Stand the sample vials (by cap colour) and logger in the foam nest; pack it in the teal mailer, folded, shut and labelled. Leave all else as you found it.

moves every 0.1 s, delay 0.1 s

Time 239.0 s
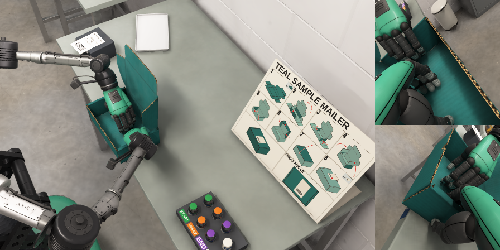C553 R459778431513598512449496586004t516549621i520567624m504569624r487570621l472571609e440705333 L440778463501600499450501587053t517489624i520421625m504422625r488419622l473417609e348727498

hold
Rt503527484m500492497
Rl500498500
R500495504505500503500t502520489i500490497m500494498
R501496503511500507500t501515492i500493498m500496498r500499500l501499500
R502497501516500510500t501512495i500495499m500497499
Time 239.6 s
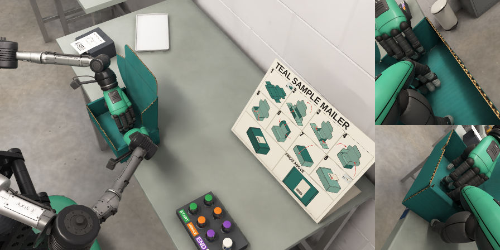C553 R459778431512598514449494586004t516548622i521567624m504568624r487570621l472571609e440706333 L440778463501600499450501587053t517489624i520421625m505422625r488419622l473417609e348727498

R503498500518500510500t501510496i500498500m500499500
R503500500515501509500t500509496i500499500l500500499
R504503500511501506500t501510496i500501500
R504506500507501504500t501510496i500502500l499499500
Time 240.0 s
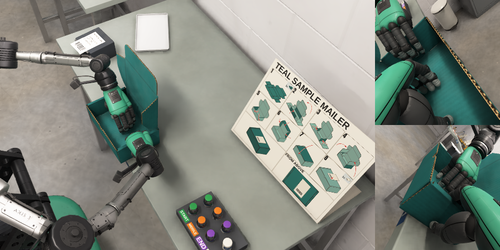C553 R459778432499594534451470582008t516544623i521566625m504568624r487570621l473575609e436712330 L440777463501600499450501587053t517489624i520420625m504422625r488419622l473417609e348727498

R504509500
R504512500t500510496l499498501e498504501
R504515500m500501500e498505502
R504515500t500509497i499494499l500497501e497506502
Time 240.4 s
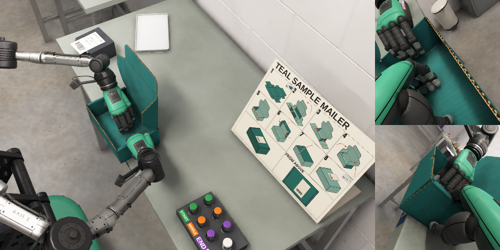C553 R459778432497592538451465580011t516544623i521571625m504567624r487570621l473579609e435713330 L440777463501600499450501587053t516488624i519420625m504421625r488419622l473417609e348727498

R503515499l500497500
Rl500498500
Rt501509497 Lt499496501
R504514499501501502500l500497501
R503512499 L497516500t499496500
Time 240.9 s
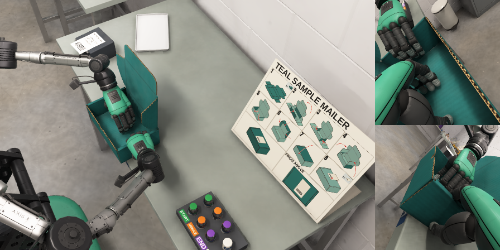C553 R459779432497592539451465580011t515543623i521571624m504568624r487570621l473581608e435713330 L440777463501600500450501586053t516488624i519420625m504421625r488419622l473417609e348727498

R503509500500501501500 L498513500500501502500t499496500
R502506500l500497501 L498509500500500501500t499495500i502500501
R502503500500500500500 L499504499
R502502500l500499500 L499503499
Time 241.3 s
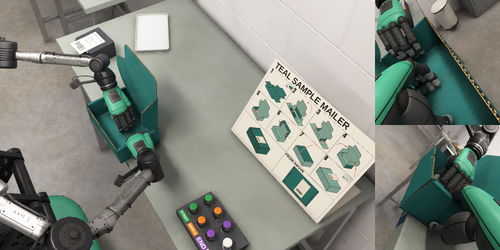C553 R459778432498592538452466580011t516543623i521569624m504568624r487570621l473581609e435713330 L439777463501600500450501586053t516488625i519420625m504421625r488419622l473417609e347728498

L499503499t500498500
L499503499
R501502500t500509497i500498500l499498500 Lt500501500
Lm500499500
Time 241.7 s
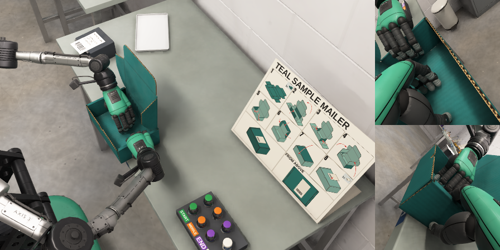C553 R459778432499593538451466580011t516543624i521568624m504568624r487570621l473581609e435712329 L439777462501600500450501586049t515484625i521420626m504421625r488419622l473417609e347728498

B503500500
Rl500498500 B510500500
Lt500502500 B519500500
B527500500
B531500500
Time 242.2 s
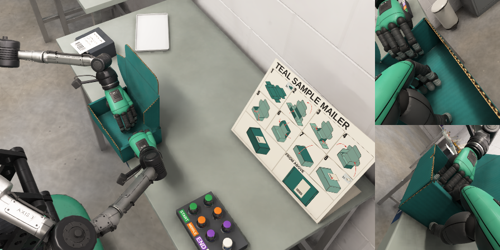C553 R462778434499592538451466580011t516542624i521568624m504568624r487570621l473580609e438713332 L442777464501600500450500586050t515485625i521420626m504420625r488419622l473417609e350728500

B532500500
Li500499500 B528500500
B521500500
B511500500
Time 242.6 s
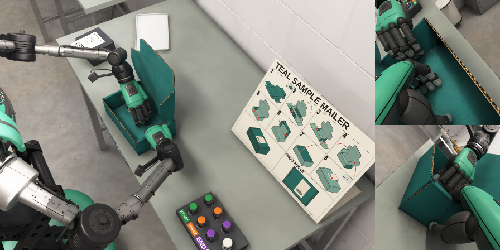C553 R474778441498592538451466580011t516542624i521568624m504568624r487570621l473580609e450712338 L454777471501600499450501587051t515486625i521420625m504420625r488419622l473417609e362727507

L498503500501500500500m499499500
Li499499500
hold
Rt501510496l501497501
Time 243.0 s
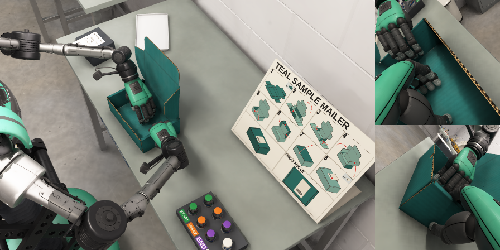C553 R476778442499592538451466580011t515543624i521568624m504568624r487570621l472580609e452713340 L457777472501600500450501587052t515486625i521420625m504420625r488419622l473417609e364728508

Lm501500500
hold
Rl500499500 Li500499500
Lt500501499
hold
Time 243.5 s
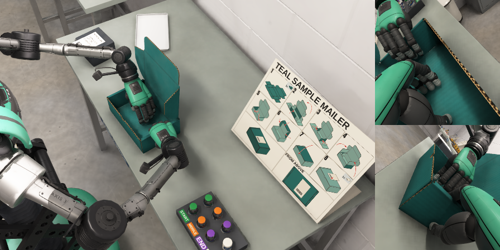C553 R477778442499592538451466580011t515543624i521568624m504568624r487570621l473581609e452712340 L457777472501600500450501587052t515487624i521420625m504420625r488419622l473417609e364728508

hold
R500499501497500498500t500507498i500499500 L500504501m500500501
R500498501493500497500t500502499r500499500l500499500 L500507502t500499501i501499501
R499497502493500497500t500499500i500501500m500501500r500501500l500501500 L499511504
R499497502493500497500t500498500i500502500m500502500r500502500l500503500 L498514505m499498501
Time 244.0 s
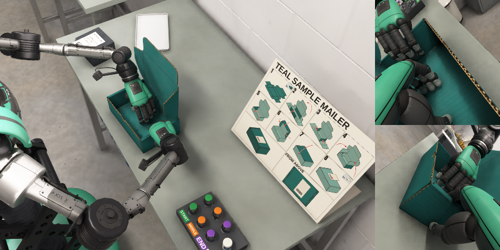C553 R477778442501595532450473582010t515543624i521567624m504569624r487570621l473581609e453711340 L457777472502600499450502587052t515487624i521421625m505421625r488419622l473417609e364728508

R499498502493500496500t500498500i500503500m500503500r500503500l500504500 Li500498500
R501499503493500496500t500498500i500504500m500503500r500503500l500503500 L498515504501500502500
R501499503494500497500t500491500i500507500m500506500r500506500l500505500 Lt499501500
R501499503494500497500t500479501i500513501m500511501r500511500l500510498 Li499499500
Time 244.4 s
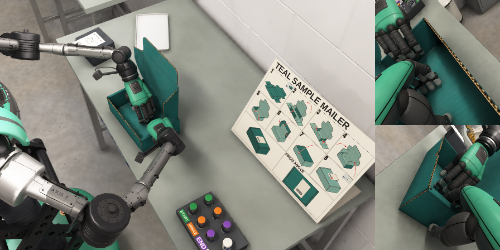C553 R476777442507597522449484584017t515539624i521572624m504572624r487574621l472585609e455708341 L457777473501600499450501587052t516486624i522419625m504419625r488419622l473417609e364727508

R501499503494500496500t500477501i500514501m500513501r500513500l500511497
R500497503494500497500t500483500i500509500m500508500r500507500
R500481501496500498500i500502500m500502500r500501500
R499464500498501499500t500496500i500498500m500498500r500497500l500502499e504482492 Lt498502501m499500501
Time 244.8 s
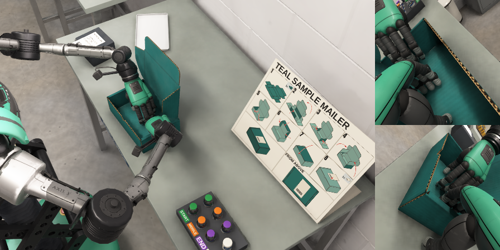C553 R476775442511598514448494585054t515516624i521586625m504585625r487586621l472597606e457705343 L457777473501600499451501587052t516486624i521419625m504419625r488419622l473417609e364727508

R499456499499502500500i500496500m500497500r500496500e504478489 Li499500501
R498457498499504501500i500496500m500497500r500496500l500499500
R498467497500510503500i500497500l500497502
R498477496500515504500l500496502
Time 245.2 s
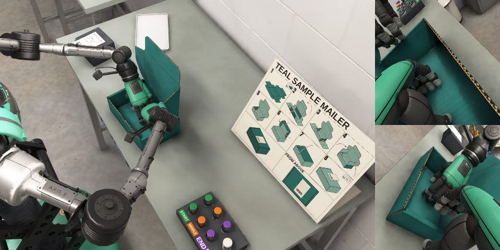C553 R474757441513598513453495588053t515513625i521582625m504581625r487581621l472597606e458697338 L457777472501600499451501587051t515486625i521420626m504420625r488419622l473417609e365728508

R498482494500517505500m500499500l500496502 Lt498503500
R498483494500518505500
R498483494500518505500l500497501 Li499499500
R499485495500516504500l500497501
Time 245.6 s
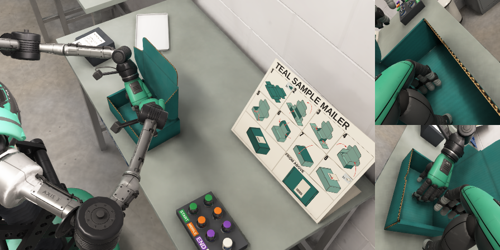C553 R473749438510599511477492597053t515513625i521581625m504580625r487581621l472593608e456693331 L457777472501600499451502587051t515486625i521420626m504420626r488419622l473417609e365728508

R500490498500510503500l500496501 Lt498503500m500499500
Rl500497501 Li499499500
Rl500497500
Rl500497500
